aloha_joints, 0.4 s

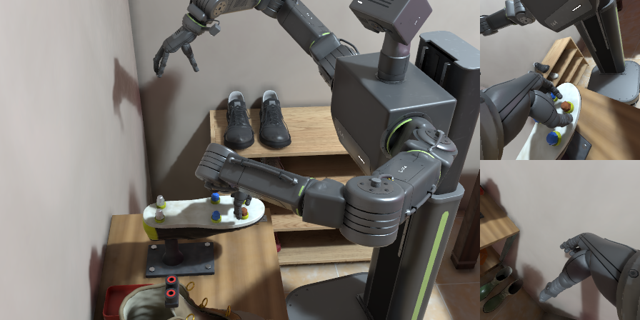R joints 146 69 -124 111 91 -73 41, 492 -316 308, 0 0 -100, 100 0 0, 81, tips 13 -10 103, 18 89 104, 3 90 105, -11 90 102, -24 88 86. L joints 109 43 -107 97 140 -78 -83, 438 120 183, 1 0 -100, 63 78 0, 21, tips 13 -16 104, 13 -63 105, 5 -37 62, -8 -34 55, -18 -33 49. Torso joints 651. Base. Camera 692 971 963, -22 -77 -59, -96 28 0
[1.900, 0.749, -1.865, 1.700, 2.438, -1.356, -1.451, 0.27, 0.013, -0.016, 0.104, 0.013, -0.063, 0.105, 0.005, -0.037, 0.062, -0.008, -0.034, 0.055, -0.018, -0.033, 0.049, 2.554, 1.197, -2.156, 1.944, 1.587, -1.277, 0.709, 1.00, 0.013, -0.010, 0.103, 0.018, 0.089, 0.104, 0.003, 0.090, 0.105, -0.011, 0.090, 0.102, -0.024, 0.088, 0.086, 0.651, 0.000, 0.000, 0.000]

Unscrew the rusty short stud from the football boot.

[1.889, 0.746, -1.866, 1.703, 2.432, -1.347, -1.450, 0.26, 0.012, -0.016, 0.104, 0.013, -0.062, 0.105, 0.005, -0.037, 0.062, -0.008, -0.034, 0.056, -0.017, -0.032, 0.050, 2.554, 1.198, -2.155, 1.946, 1.586, -1.278, 0.709, 1.00, 0.013, -0.010, 0.103, 0.018, 0.089, 0.104, 0.003, 0.090, 0.105, -0.011, 0.090, 0.102, -0.024, 0.088, 0.086, 0.651, 0.000, 0.000, 0.000]
